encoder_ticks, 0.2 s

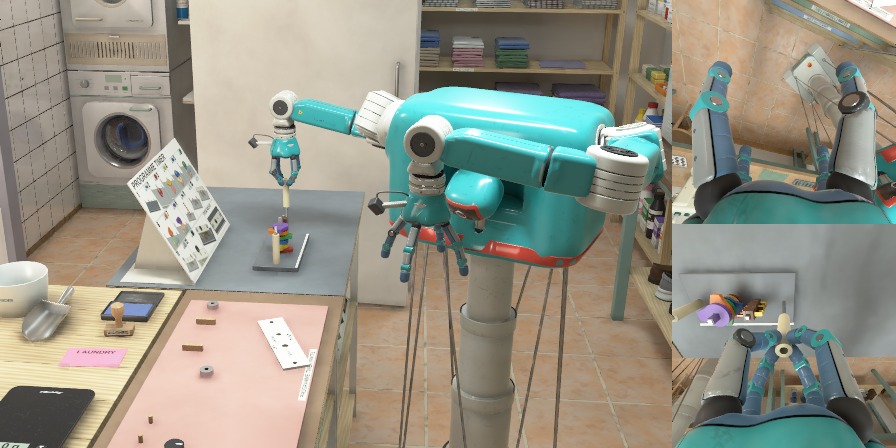R joints -64 27 78 92 -111 101 -53, -212 -681 180, 0 0 -100, -94 34 0, 12, tips 0 -13 122, 13 0 122, 0 13 122, -13 0 122. L joints 93 29 -66 92 -83 97 -8, 418 24 330, 0 0 -100, 0 -100 0, 126, tips 0 73 123, 73 0 123, 0 -73 123, -73 0 123. Torso joints 585. Base. Camera 1643 571 902, -81 -47 -35, -51 86 0
1320,2361,2936,3095,784,3198,1442,12,0,-13,122,13,0,122,0,13,122,-13,0,122,3110,2376,1296,3090,1101,3157,1959,126,0,73,123,73,0,123,0,-73,123,-73,0,123,585,0,0,2048

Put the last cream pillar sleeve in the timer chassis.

1355,2343,2908,3076,743,3166,1423,0,0,-3,117,-1,-3,114,0,0,115,0,-3,115,3111,2376,1297,3089,1102,3157,1959,126,0,73,123,73,0,123,0,-73,123,-73,0,123,585,0,0,2048
